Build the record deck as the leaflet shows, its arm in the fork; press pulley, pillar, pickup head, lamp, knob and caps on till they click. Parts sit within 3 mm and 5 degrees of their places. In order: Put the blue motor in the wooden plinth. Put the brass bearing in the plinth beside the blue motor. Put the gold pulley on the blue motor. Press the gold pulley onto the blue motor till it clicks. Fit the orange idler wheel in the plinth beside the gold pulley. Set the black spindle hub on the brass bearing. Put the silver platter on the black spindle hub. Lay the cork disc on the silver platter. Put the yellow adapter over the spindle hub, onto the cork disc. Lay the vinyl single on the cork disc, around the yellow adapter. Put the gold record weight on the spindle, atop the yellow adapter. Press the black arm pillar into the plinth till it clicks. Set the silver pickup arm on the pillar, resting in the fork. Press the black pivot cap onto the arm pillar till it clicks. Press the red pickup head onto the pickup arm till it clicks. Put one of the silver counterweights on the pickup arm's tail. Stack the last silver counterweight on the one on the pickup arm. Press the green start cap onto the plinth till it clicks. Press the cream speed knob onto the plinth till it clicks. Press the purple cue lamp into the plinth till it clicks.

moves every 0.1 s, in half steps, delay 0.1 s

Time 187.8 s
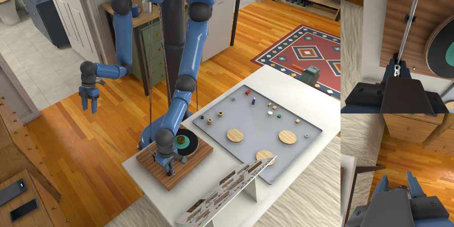C548 R378735473483592465410500543050e416726553 L482758396500600500569500572017e507698472

hold
hold
L500488503
L500472503
L504454512500488503500
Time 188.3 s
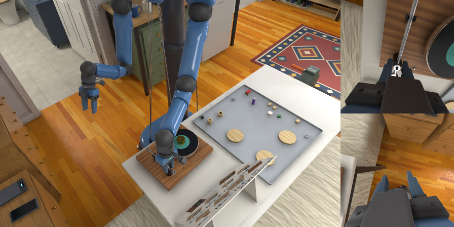C548 R378736473483592465410500543050e416726553 L482758396500600500570500572027e507698472

L512438528501472506500
L517436541500460507500
L522440549498450510500
L523452551492448514500
L523466548486448517500
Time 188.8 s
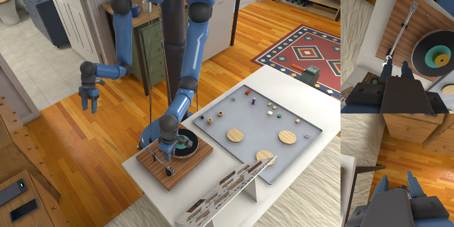C548 R378736473483592465410500543050e416726553 L485743404494600498547504588027e511706479

L520478548485446518500
L522486549487446518500
L524492549493448517500
L524496549496448517500
L524504549498448513500
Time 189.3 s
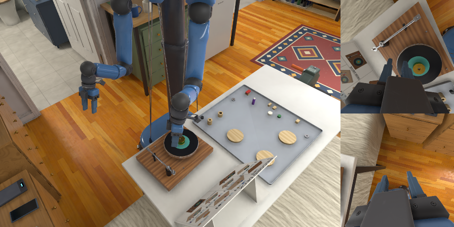C548 R378736473483592465410500543050e416726553 L491737417483597480497520598027e518719497

L526518550505448511500
L524528549510450507500
L524536546513454502500
L520536538510462500500
L515528528504472501500
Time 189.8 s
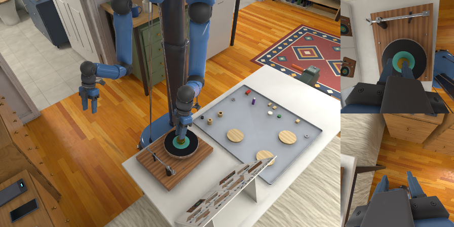C548 R378735473483592465410500543050e416726553 L498742431486596477450514586027e522726512

L508516516499482502500
hold
L502500501
hold
hold
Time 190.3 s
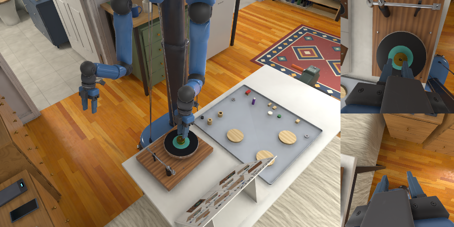C548 R378735473483592465410500543050e416726553 L500746435489596476438513578027e523727517

L500500500 B499498505
B498494519
B496489537
B494486548
B493485550
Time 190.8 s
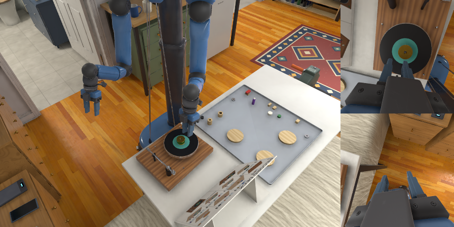C548 R383736467486592464407500536050e416726551 L509746438491597475432512573027e524727521

B495487543
B497492527
hold
hold
hold
